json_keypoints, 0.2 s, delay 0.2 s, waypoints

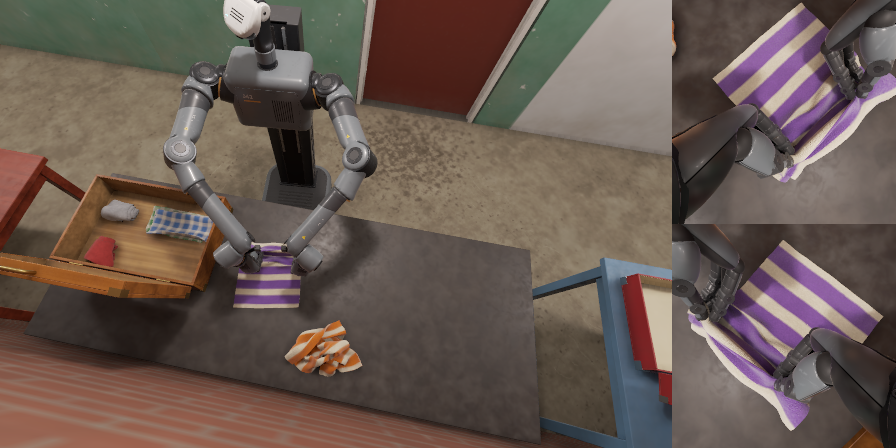R 578 -16 805, -73 6 -68, 67 22 -71, 0, tips 16 38 123, 24 51 125, 6 51 125, -13 47 121. L 572 136 806, -72 -15 -68, -70 20 69, 0, tips 15 -37 124, 24 -51 125, 6 -52 126, -13 -47 121. Base. Camera 930 286 1999, -39 -1 -92, -9 100 3
{"right": {"points": [666.0, -22.6, 886.8, 571.3, -18.1, 812.5, 584.7, -13.8, 798.4], "thumb": [16.4, 37.8, 123.3], "index": [23.8, 50.8, 125.0], "middle": [5.6, 50.5, 125.5], "ring": [-12.6, 47.5, 121.0]}, "left": {"points": [658.2, 154.5, 888.1, 565.4, 138.3, 813.1, 579.4, 134.4, 799.3], "thumb": [15.5, -37.4, 123.7], "index": [23.8, -51.0, 124.7], "middle": [5.6, -51.6, 125.6], "ring": [-12.6, -47.4, 121.1]}, "base": [0.0, 0.0, 0.000]}

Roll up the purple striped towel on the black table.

{"right": {"points": [670.2, -22.4, 882.8, 575.7, -18.1, 808.3, 589.2, -13.8, 794.2], "thumb": [23.5, 78.1, 100.4], "index": [21.8, 26.4, 112.0], "middle": [5.6, 36.1, 117.6], "ring": [-12.1, 47.4, 120.9]}, "left": {"points": [663.1, 155.0, 884.2, 570.4, 139.0, 809.0, 584.4, 135.0, 795.3], "thumb": [23.4, -79.2, 100.5], "index": [21.9, -27.8, 112.2], "middle": [5.6, -36.3, 117.6], "ring": [-13.1, -47.9, 121.0]}, "base": [-0.1, 0.0, -0.001]}
